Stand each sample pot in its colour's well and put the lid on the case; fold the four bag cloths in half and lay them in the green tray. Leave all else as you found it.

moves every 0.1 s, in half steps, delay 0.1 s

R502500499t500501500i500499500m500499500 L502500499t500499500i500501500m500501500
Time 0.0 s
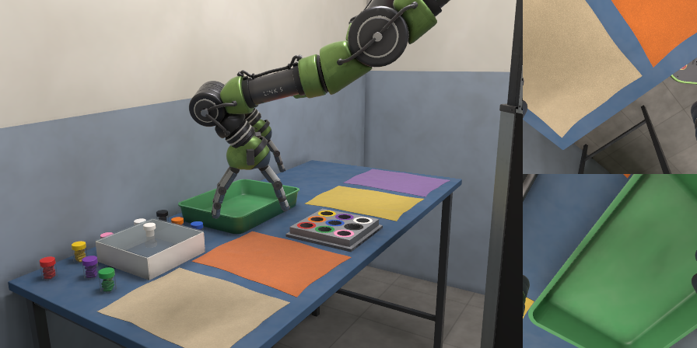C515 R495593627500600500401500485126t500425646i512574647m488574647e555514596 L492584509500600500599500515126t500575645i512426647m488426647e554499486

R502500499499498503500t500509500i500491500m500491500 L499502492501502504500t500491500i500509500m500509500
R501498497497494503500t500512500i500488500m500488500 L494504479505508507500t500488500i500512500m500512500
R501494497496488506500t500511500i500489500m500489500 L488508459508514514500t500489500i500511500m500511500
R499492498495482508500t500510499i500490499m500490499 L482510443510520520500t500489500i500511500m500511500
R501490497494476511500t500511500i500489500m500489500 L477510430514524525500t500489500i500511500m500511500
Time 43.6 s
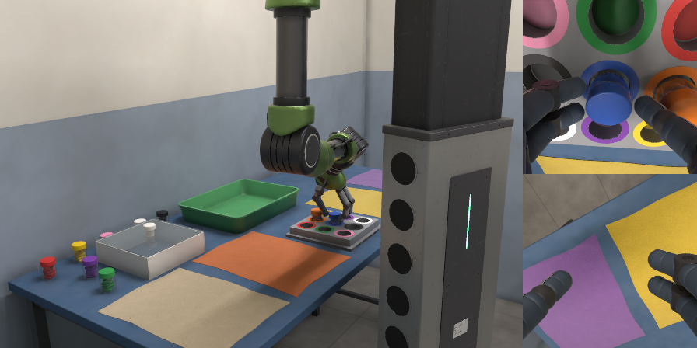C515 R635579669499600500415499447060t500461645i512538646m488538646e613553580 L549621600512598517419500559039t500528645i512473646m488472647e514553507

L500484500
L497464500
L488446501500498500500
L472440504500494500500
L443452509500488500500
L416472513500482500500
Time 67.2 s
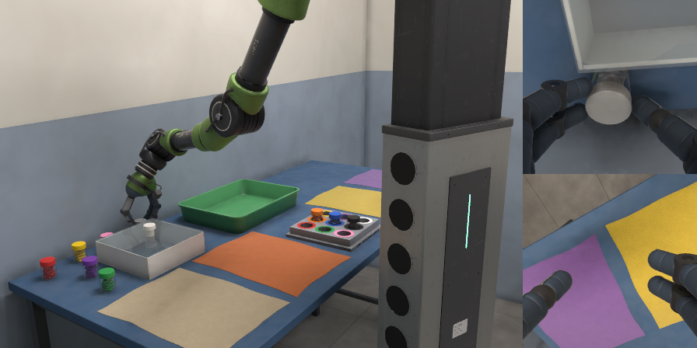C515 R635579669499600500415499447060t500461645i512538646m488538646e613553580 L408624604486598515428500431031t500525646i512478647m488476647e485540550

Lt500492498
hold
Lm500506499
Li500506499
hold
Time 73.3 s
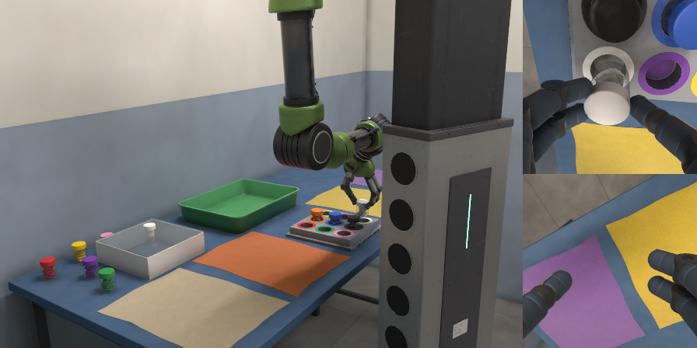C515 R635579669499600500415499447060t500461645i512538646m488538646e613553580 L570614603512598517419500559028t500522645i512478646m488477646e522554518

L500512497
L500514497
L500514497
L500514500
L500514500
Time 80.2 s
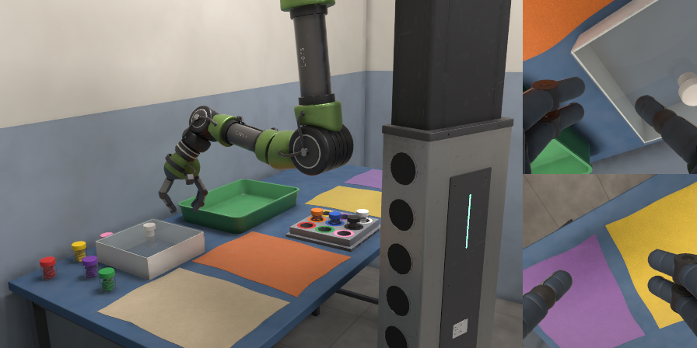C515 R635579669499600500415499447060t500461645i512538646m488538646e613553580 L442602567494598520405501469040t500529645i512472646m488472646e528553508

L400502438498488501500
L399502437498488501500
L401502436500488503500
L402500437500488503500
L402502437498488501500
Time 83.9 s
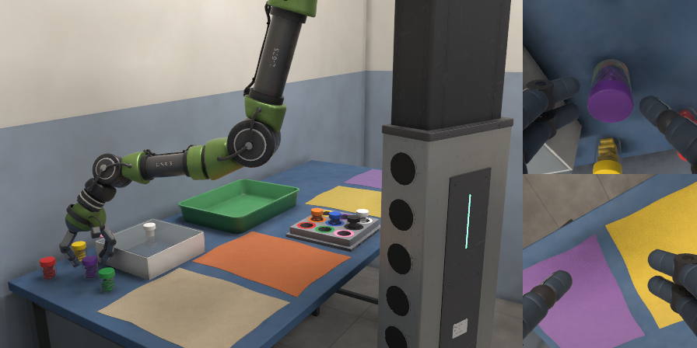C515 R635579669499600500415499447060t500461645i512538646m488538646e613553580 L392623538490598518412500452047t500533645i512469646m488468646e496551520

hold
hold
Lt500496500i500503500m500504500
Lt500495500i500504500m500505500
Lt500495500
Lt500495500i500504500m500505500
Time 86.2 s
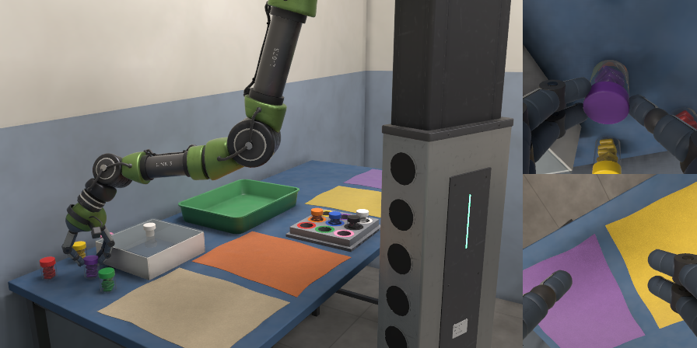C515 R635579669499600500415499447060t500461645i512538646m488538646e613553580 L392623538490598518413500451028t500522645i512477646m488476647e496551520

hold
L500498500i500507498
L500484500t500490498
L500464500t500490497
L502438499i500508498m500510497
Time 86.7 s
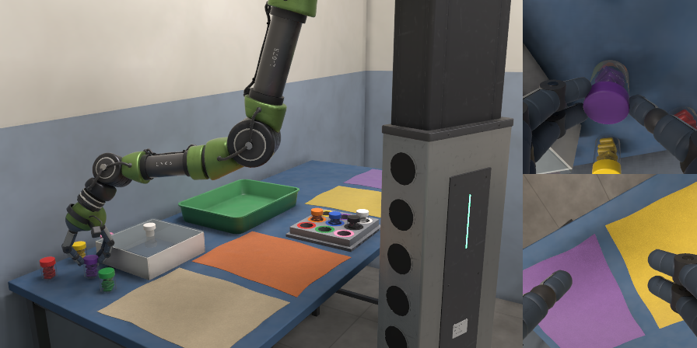C515 R635579669499600500415499447060t500461645i512538646m488538646e613553580 L392622538490598518413500451028t500522645i512477646m488476647e496551520

L502416499
L503404500
L509402505500502500500
L531422516500504500500
L555448531500506500500
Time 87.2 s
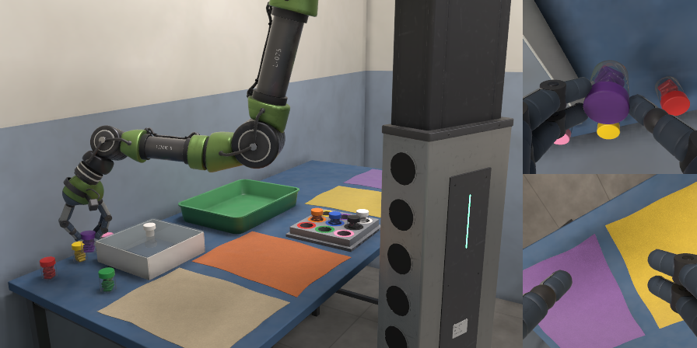C515 R635579669499600500415499447060t500461645i512538646m488538646e613553580 L393603539489598518412499452028t500522645i512477646m488476647e499551519

L579474545500508500500
L591488553500510500500
L597496556500512500500
L599498557502512499500
L600498559502512499500
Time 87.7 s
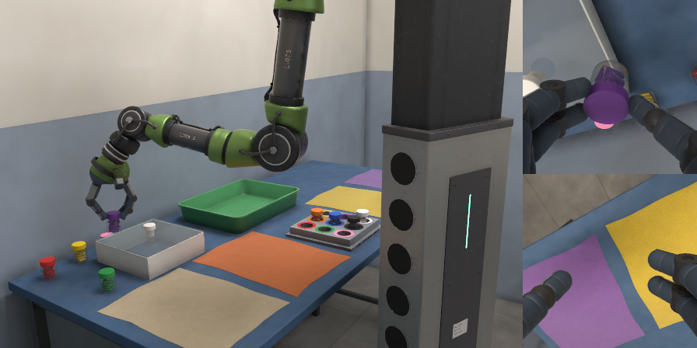C515 R635579669499600500415499447060t500461645i512538646m488538646e613553580 L408598548490598518410499457028t500522645i512477646m488476647e511553518

L599498557502510499500
L599500557502510499500
L599500557502512499500
L600498559502512499500
L599498557499512498500
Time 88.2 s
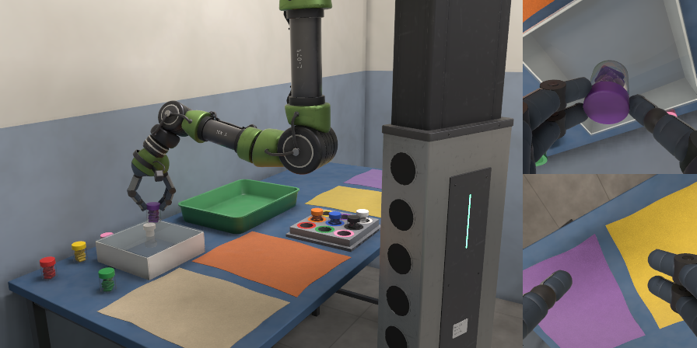C515 R635579669499600500415499447060t500461645i512538646m488538646e613553580 L433597562492598519406499466028t500522645i512477646m488476647e526553510

L599498557500512497500
L599498557502512499500
L599500557502512499500
L600500556502512499500
L602500552502516499500
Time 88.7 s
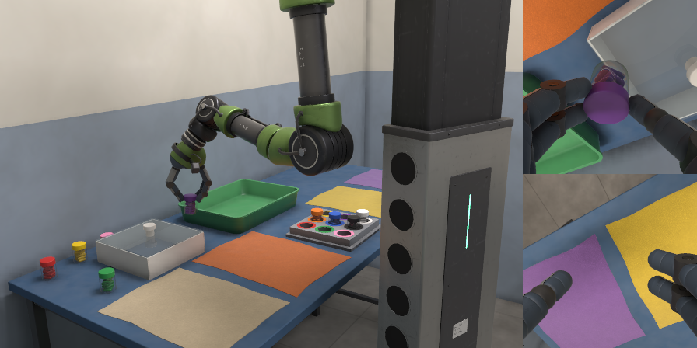C515 R635579669499600500415499447060t500461645i512538646m488538646e613553580 L454596575494598520403499474028t500522645i512477646m488476647e529552502

L604500545502522499500
L606500541500526497500
L607502538500528497500
L608502537500528497500
L608502537502530499500
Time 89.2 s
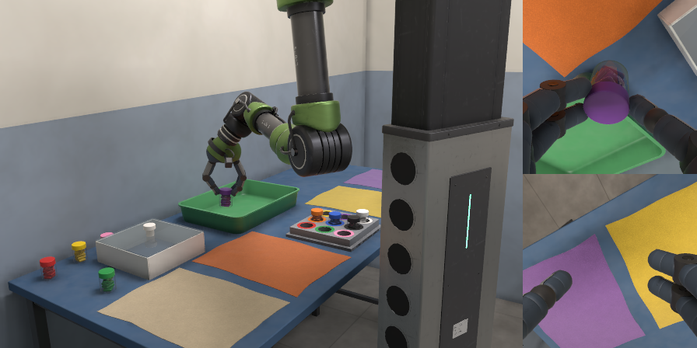C515 R635579669499600500415499447060t500461645i512538646m488538646e613553580 L475596584497598520401499489028t500522645i512477646m488476647e527551496

L608502537502530499500
L610502536500530497500
L610502536500530497500
L608504537499530498500
L608504537499530498500
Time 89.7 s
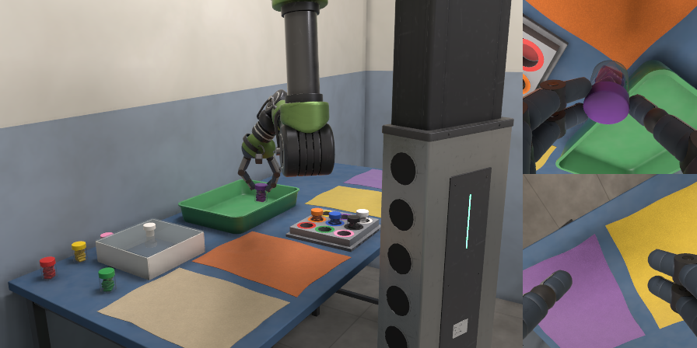C515 R635579669499600500415499447060t500461645i512538646m488538646e613553580 L499596592501598521401499511028t500522645i512477646m488476647e520551493

L609502538500530497500
L609502538500530497500
L609502538500530497500
L610502536500530497500
L610502536500530497500
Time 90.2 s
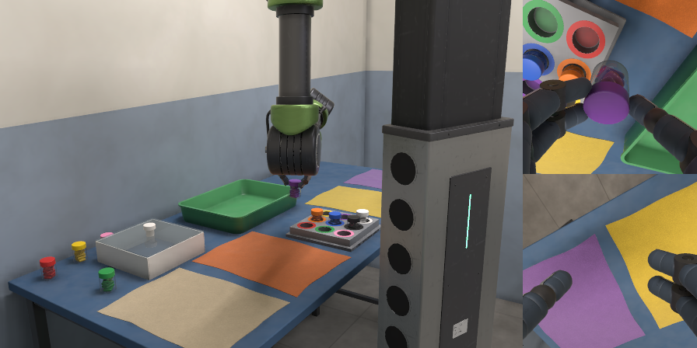C515 R635579669499600500415499447060t500461645i512538646m488538646e613553580 L525596602506598520406499534028t500522645i512477646m488476647e515553503

L608500537502530499500
L608502537500530500500
L601508535499528498500
L593520531499524498500
L569542522500518497500
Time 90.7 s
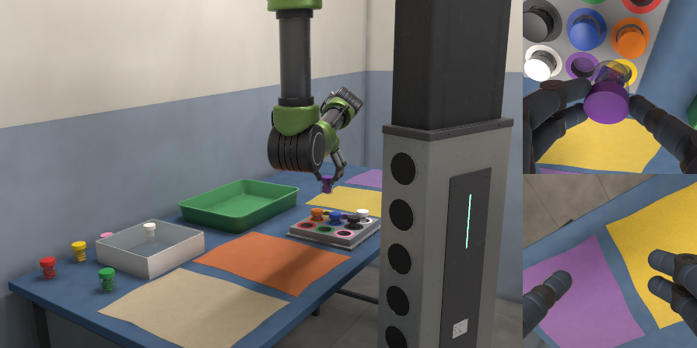C515 R635579669499600500415499447060t500461645i512538646m488538646e613553580 L549597610510598518416499554028t500522645i512477646m488476647e519554515

L544562514
L523570507i500509497
L512568506
L507556502
L504542499
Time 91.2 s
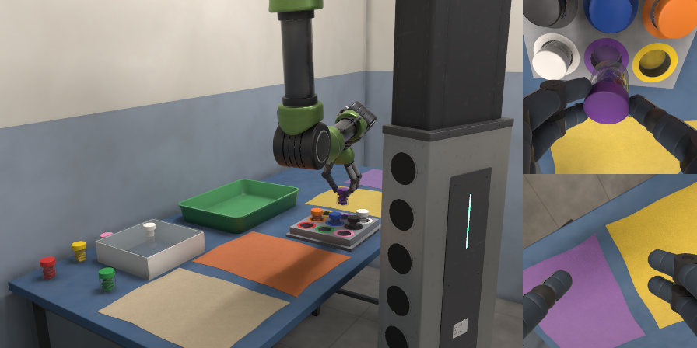C515 R635579669499600500415499447060t500461645i512538646m488538646e613553580 L557608613512598517419500559028t500522645i512478646m488476646e521554518

L502524499
L502512499
hold
hold
hold
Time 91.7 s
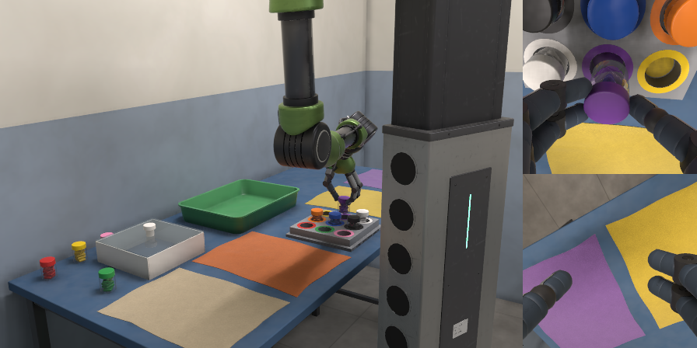C515 R635579669499600500415499447060t500461645i512538646m488538646e613553580 L558613613512598517419500559028t500522645i512478646m488477646e521554519

L500504497
L500508497
L502510496
L502512496
L500512497
L499514498
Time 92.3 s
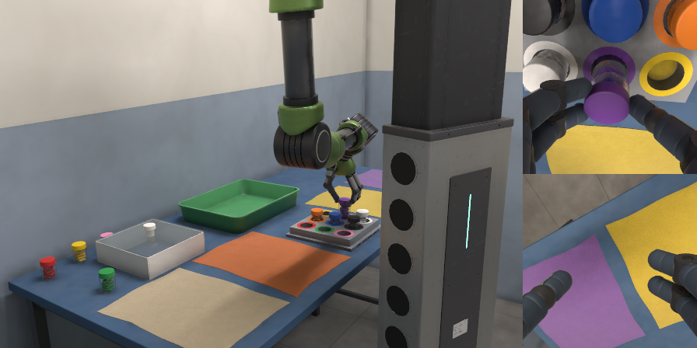C515 R635579669499600500415499447060t500461645i512538646m488538646e613553580 L558615612512598517419500559028t500522645i512478646m488477646e521554519

L499514498
L499514498
L502514499
L502514499
L500514500
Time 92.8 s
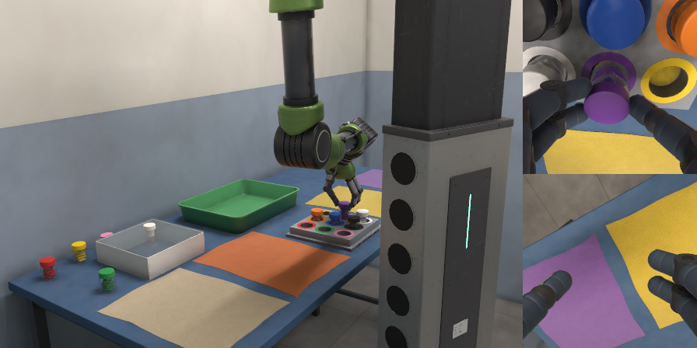C515 R635579669499600500415499447060t500461645i512538646m488538646e613553580 L558618612512598517419500559028t500522645i512478646m488477646e521553519

L499514498
L499514498
L499514498
L500512500
L500510500
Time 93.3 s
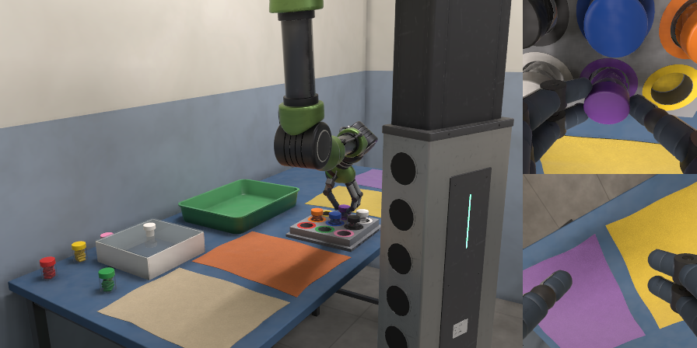C515 R635579669499600500415499447060t500461645i512538646m488538646e613553580 L558621612512598517419500559028t500522645i512478646m488477646e521553519

hold
L500506497
L500506497
hold
L499502498
hold
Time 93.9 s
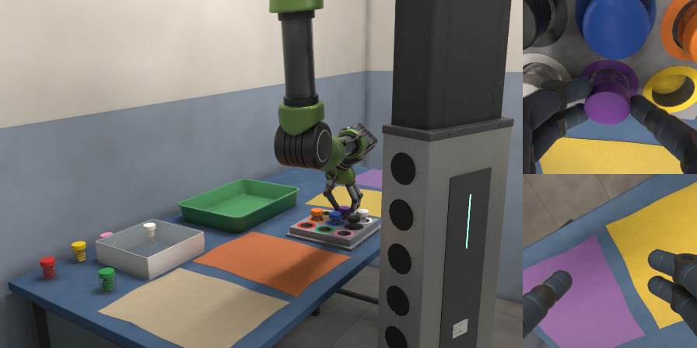C515 R635579669499600500415499447060t500461645i512538646m488538646e613553580 L558621612512598517419500559027t500522645i512478646m488477646e521553519

hold
hold
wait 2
Lt500495499i500504499m500505499
Lt500499500i500501500m500501500
Lt500501500i500498500m500498500
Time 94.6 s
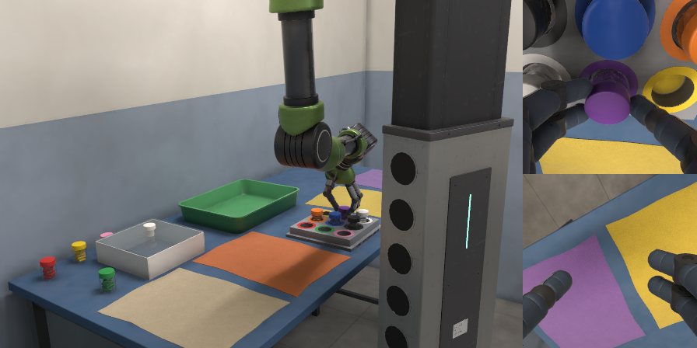C515 R635579669499600500415499447060t500461645i512538646m488538646e613553580 L558621612512598517419500559028t500523646i512478646m488477646e521553519

L502502499t500502500i500497500m500497500
Lt500503500i500496500m500496500
Lt500503500
Lt500503500m500499500
hold
Li500499500m500499500
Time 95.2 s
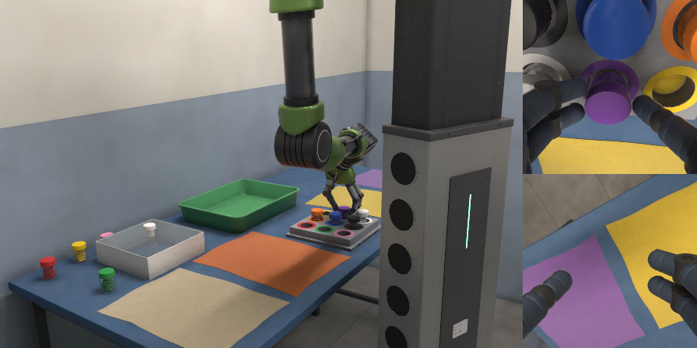C515 R635579669499600500415499447060t500461645i512538646m488538646e613553580 L558621612512598517419500559037t500528646i512474646m488473646e522553519

hold
Lt500501499i500499500
hold
Lt500501500
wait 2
L499484498
L499464498
L499438498
L493424495
